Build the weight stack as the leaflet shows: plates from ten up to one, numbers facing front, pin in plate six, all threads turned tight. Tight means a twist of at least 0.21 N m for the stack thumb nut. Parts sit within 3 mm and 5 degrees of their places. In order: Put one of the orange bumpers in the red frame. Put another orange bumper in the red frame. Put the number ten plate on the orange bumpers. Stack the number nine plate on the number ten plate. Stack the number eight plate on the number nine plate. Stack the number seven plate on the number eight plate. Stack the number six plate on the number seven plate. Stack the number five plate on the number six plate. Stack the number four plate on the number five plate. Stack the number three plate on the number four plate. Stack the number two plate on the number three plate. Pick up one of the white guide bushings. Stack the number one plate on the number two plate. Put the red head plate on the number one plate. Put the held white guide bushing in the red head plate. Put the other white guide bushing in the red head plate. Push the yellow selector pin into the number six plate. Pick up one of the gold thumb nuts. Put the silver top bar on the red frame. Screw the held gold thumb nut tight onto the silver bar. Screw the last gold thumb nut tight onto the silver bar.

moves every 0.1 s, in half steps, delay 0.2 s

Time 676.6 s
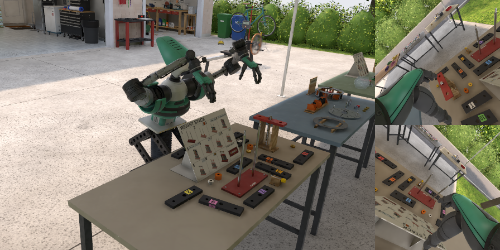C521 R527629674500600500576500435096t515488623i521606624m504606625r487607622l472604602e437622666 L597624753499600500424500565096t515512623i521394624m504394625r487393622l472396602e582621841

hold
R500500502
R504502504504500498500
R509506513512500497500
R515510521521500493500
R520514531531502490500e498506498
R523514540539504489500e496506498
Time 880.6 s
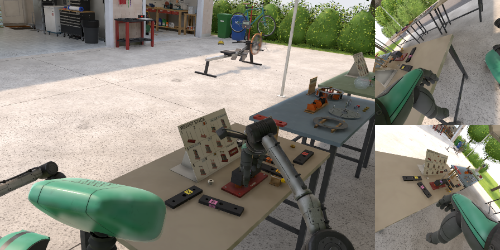C521 R549631481501600501510499599073t515503625i521590626m504591626r487591622l472592608e576626390 L409703509500600496401499489076t515499625i521407626m504407625r488407621l472406607e348650438

B501465521
B500468519
B500471517
B500475514
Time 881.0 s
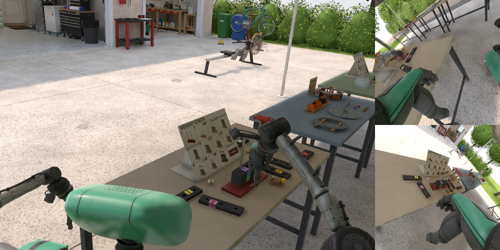C521 R556631483500600501504499600073t515503625i521590626m504591626r487591622l472592608e589626393 L415703501500600496401499483076t515499625i521407626m504407625r488407621l472406607e358650427

B500478513
B500481511
B500484510
B500487507
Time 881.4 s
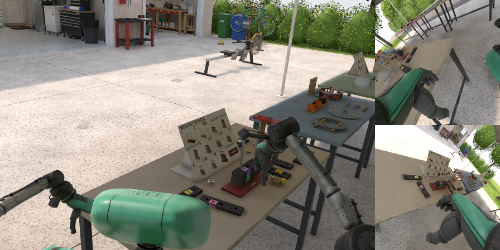C521 R561631484500600501500499600073t515503625i521590626m504591626r487591622l472592608e599626396 L419703496500600496402499479076t515499625i521407626m504407625r488407621l472406607e367650419

B500491505
B500494503
hold
hold
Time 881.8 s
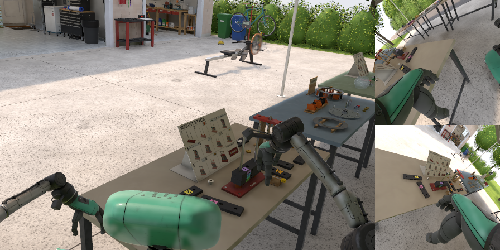C521 R563631484500600501498499600073t515503625i521590626m504591626r487591622l472592608e602626397 L421703495500600496403499477076t515499625i521407626m504407625r488407621l472406607e370650416

hold
hold
B501497502
B503493503
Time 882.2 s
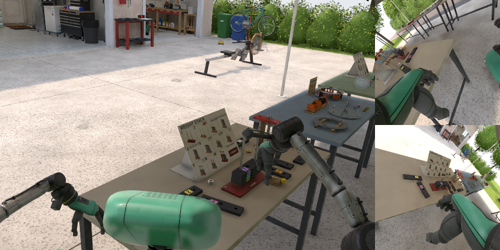C521 R563631485501600501498499600073t515503625i521590626m504591626r487591622l472592608e603626398 L421703495500600496403500477076t515499625i521407626m504407625r488407621l472406607e370650416

B506488506
B508484507
B511479510
B512475511
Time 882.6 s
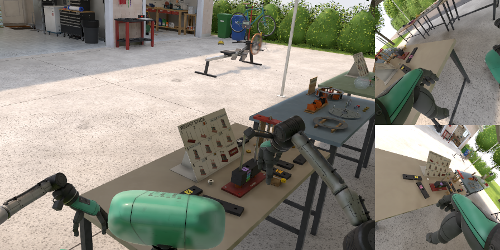C521 R565631486501600501497499600073t515503625i521590626m504591626r487591622l472592608e605626399 L422703495501600496403500476076t515499625i521407626m504407625r488407621l472406607e372650416

B514471513
B516468515
B519464517
B521460519
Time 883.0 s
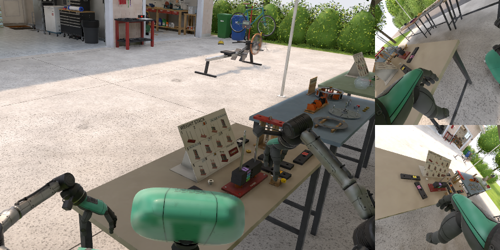C521 R572631492501600501494499600073t515503625i521590626m504591626r487591622l472592608e614626406 L429703496501600496404500473076t515499625i521407626m504407625r488407621l472406607e381650415

B522456520
B524453522
B526450523
B528447525
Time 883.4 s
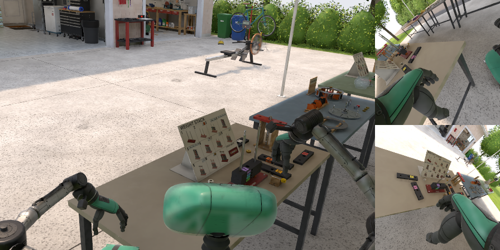C521 R582631503501600501488499599073t515503625i521590626m504591626r487591622l472592608e628626418 L439704499501600496405500468076t515499625i521407626m504407625r488407621l472406607e395650415

B529444526
B530442528
B531440529
B533437530
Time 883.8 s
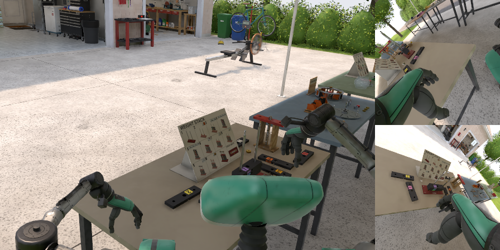C521 R594631517500600501481499598073t515503625i521590626m504591626r487591622l472592608e646626435 L452703503501600496408500461076t515499625i521407626m504407625r488407621l472406607e414650417

B534435530
B535433531
B536432532
B537430533
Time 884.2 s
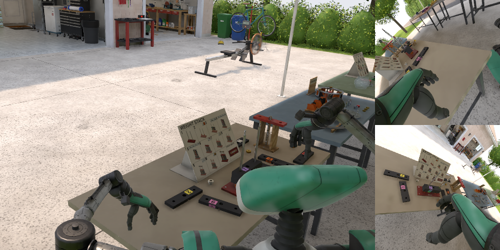C521 R608631535500600501473499596073t515503625i521590626m504591626r487591622l472592608e666626458 L468703509502600496412500453076t515499625i521407626m504407625r488407621l472406607e436650419

B537430533
B537429533
B537429533
B538429534
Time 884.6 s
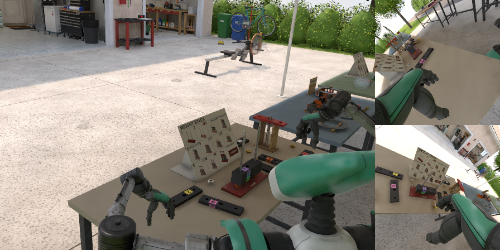C521 R623631559500600501463499593073t515503625i521590626m504591626r487591622l472592608e690626491 L486703518502600496417500444076t515499625i521407626m504407625r488407621l472406607e466650427

B538429534
B538429533
B537429533
B536430533
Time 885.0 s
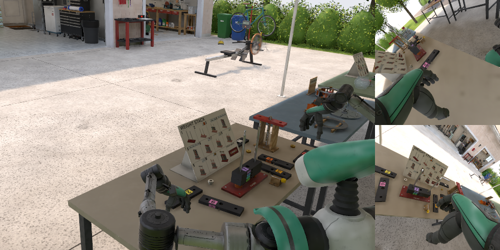C521 R632631579500600501455499589073t515503625i521590626m504591626r487591622l472592608e703626514 L499703527502600497422500438076t515499625i521407626m504407625r488407621l472406607e484650433

B536432532
B535433531
B534435531
B533437530
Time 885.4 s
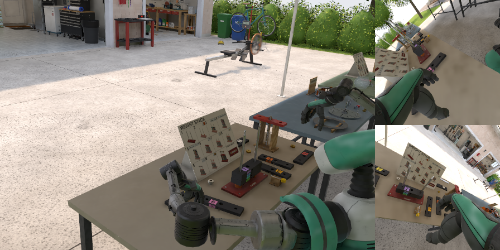C521 R641631602500600501447499585073t515503625i521590626m504591626r487591622l472592608e718626544 L514703538502600497428499431076t515499625i521407626m504407625r488407621l472406607e508650443

B532439529
B531441527
B529443526
B528447525
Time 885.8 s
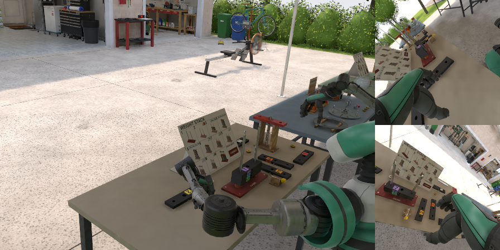C521 R647631623500600501440499580073t515503625i521590626m504591626r487591622l472592608e729626572 L525703549503600497434499425076t515499625i521407626m504407625r488407621l472406607e528650454

B526450524
B524453522
B522455521
B521459519
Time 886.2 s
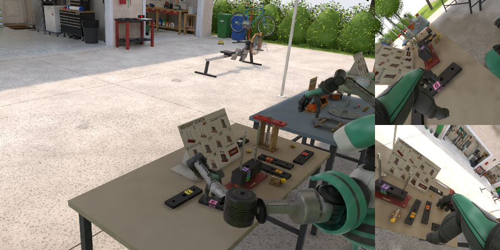C521 R651631642500600501435499576073t515503625i521590626m504591626r487591622l472592608e736626597 L535703559503600497439499420076t515499625i521407626m504407625r488407621l472406607e544650465

B519463517
B517467515
B514471514
B512475512
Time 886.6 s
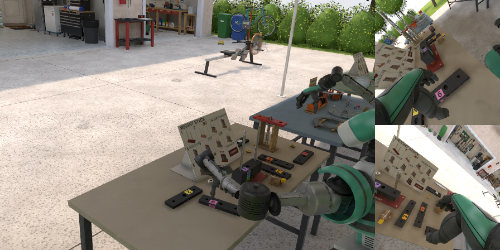C521 R653631656500600501431499572073t515503625i521590626m504591626r487591622l472592608e740626616 L541703567503600497444499417076t515499625i521407626m504407625r488407621l472406607e556650474

B510480510
B509484508
B506488505
B504492503
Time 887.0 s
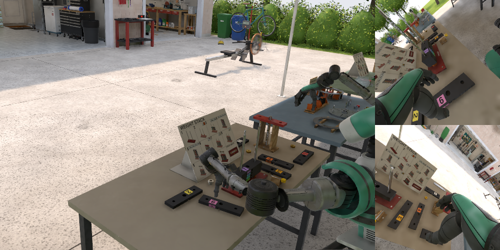C521 R654631664500600501429499570073t515503625i521590626m504591626r487591622l472592608e742626629 L545703572503600497446499416076t515499625i521407626m504407625r488407621l472406607e563650480

B502496502
hold
hold
hold
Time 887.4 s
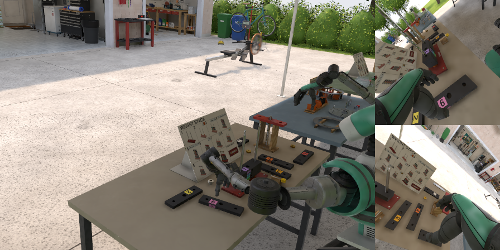C521 R654631667500600501428499569073t515503625i521590626m504591626r487591622l472592608e743626633 L546703573503600497447499415076t515499625i521407626m504407625r488407621l472406607e566650482

hold
hold
L502510502t500497500i500504500m500504500r500504500l500502501
L504524504
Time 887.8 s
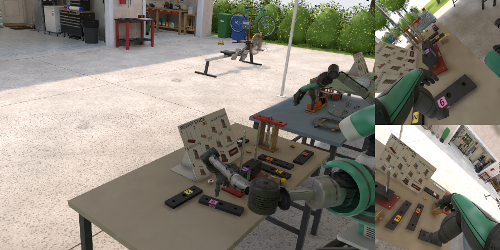C521 R653631666500600501428499569073t515503625i521590626m504591626r487591622l472592608e743626633 L546703573503600497447499415076t515499625i521407626m504407625r488407621l472406607e565650482

L506546506t501500500i500499500m499500500l500503501
L507562509t500492500i500502500m500502500
L507572509500502500500t500499500i500501500m500501500
L506570506t500494500i500503500m500502500
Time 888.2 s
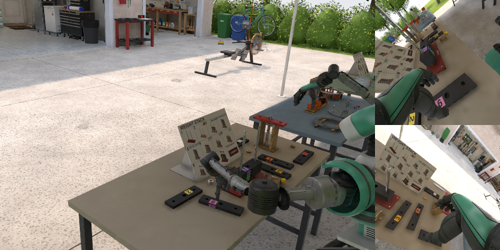C521 R654631666500600501428499569073t515503625i521590626m504591626r487591622l472592608e743626633 L546710574503600497447499415072t515497625i521409626m504410625r488410621l472409608e565651483

L502554502t500502500i500501500
L502536502t500502500
L502518500
Li500499500
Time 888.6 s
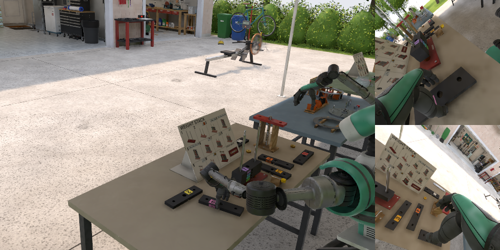C521 R653631667500600501428499569073t515503625i521590626m504591626r487591622l472592608e743626633 L547722575503600497446499416066t515493625i521412626m504411625r488410621l472409608e565654485

hold
hold
Lm501499500
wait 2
Lt500496500i500503500m500505500r500505500l501507501
L498500500
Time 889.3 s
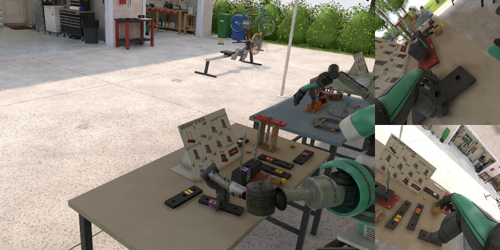C521 R653631666500600501428499569073t515503625i521590626m504591626r487591622l472592608e743626633 L547724575503600497446499416069t515495625i521411626m504411625r488410621l472409608e565655485

L498502500i500503500r500505500l500506500
Lt500497500i500503500m500505500r500505500l500504500
Lt500497500i500504500m500505500r500505500l500504500
L500502498t500496500r500505500l500505500
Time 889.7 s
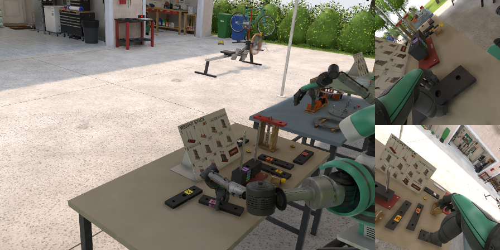C521 R654631666500600501428499569073t515503625i521590626m504591626r487591622l472592608e743626633 L547724575503600497446499416062t515491625i521414626m504415625r488416622l473417609e565655486

Lt500496500i500504500m500505500r500505500l500505500
Lt500501500i500504500m500505500r500505500l500504500
Li500504500r500505500l500505500
Lt500499500i500500499m499500500r499500500l500499500
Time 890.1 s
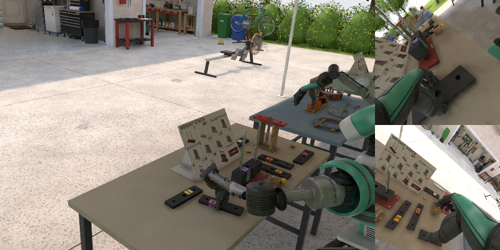C521 R654631666500600501428499569073t515503625i521590626m504591626r487591622l472592608e743626633 L547724575503600498446500416054t515489625i521418626m504420625r488422622l473422609e565655485

Lt501484498i500507499m500503499r500502500l500499500
Lt502469494i500514498m500507499r500504499
Lt503461490i500520497m500511498r501506499
hold
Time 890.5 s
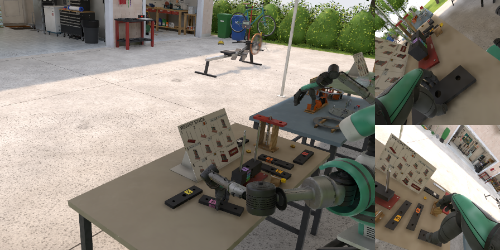C521 R654631666500600501428499569073t515503625i521590626m504591626r487591622l472592608e743626633 L547724575503600497446500416051t515487624i521420625m504421625r487423622l473423609e565655486

Lt503461489i499523495m500514497r501507499l500502500
hold
Ll500502500
L500500500500498500500t502461489i500522496
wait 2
L500498500
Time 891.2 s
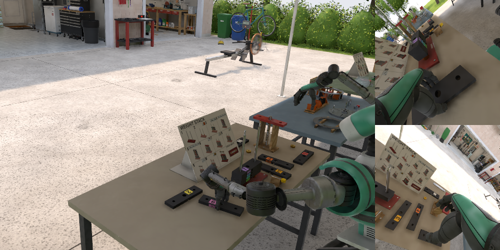C521 R654631666500600501428499569073t515503625i521590626m504591626r487591622l472592608e743626633 L547724575503600498447500415050t515486625i521421625m504422625r488423622l472425609e565655485

L500496498
L498490498
L500484500
L500480500500500500500
L502474502
L502474502
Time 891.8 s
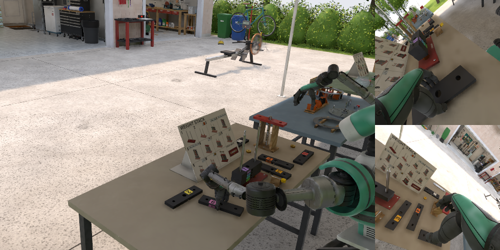C521 R653631667500600501428499569073t515503625i521590626m504591626r487591622l472592608e743626633 L547724575503600497447499415050t515487625i521421625m504422625r488424622l472425609e565655485

L502478502
L502476500
hold
hold
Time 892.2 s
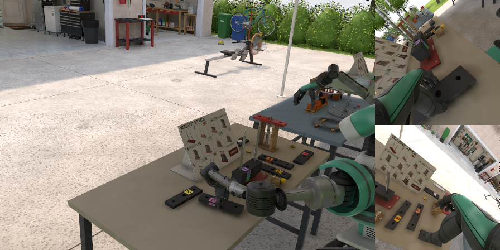C521 R653631667500600501428499569073t515503625i521590626m504591626r487591622l472592608e743626633 L547721575504600497447499415050t515487625i521421625m504422625r488424622l472425609e565654485

hold
hold
hold
hold
hold
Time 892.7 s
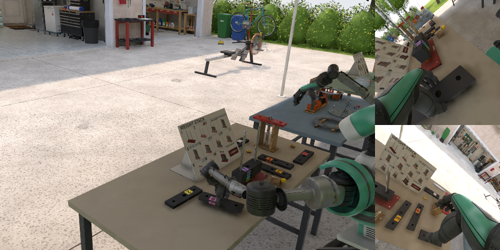C521 R653631667500600501428499569073t515503625i521590626m504591626r487591622l472592608e743626633 L547720575504600497447499415050t515487625i521421625m504422625r488424622l472425609e565654485

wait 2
R508512505t500499500i500502500m500502500r501502500l500502499 L502478498
R515528515500498500500 L502462498
R524552528500496500500 L502440500e500484496
R531572538500494502500 L502424500e503480492
R539592549498492502500 L502402500e502478494
R544600553498492502500l500499501 L502386498t501460489m501512497e502476494
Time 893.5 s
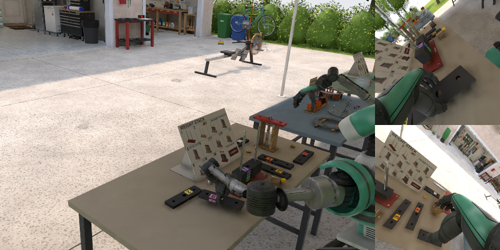C521 R656638670500600501427499568075t515502625i521592626m504592626r488593622l472594607e748632633 L547713575504600497447500415050t515487625i521421625m504422625r488424622l472425609e565652483

R544604555500492502500 L502376500
R544608555500492500500l500500501 L502376500
R544606557500492500500l500501500 L502376500
R544606557500492500500 L502376500
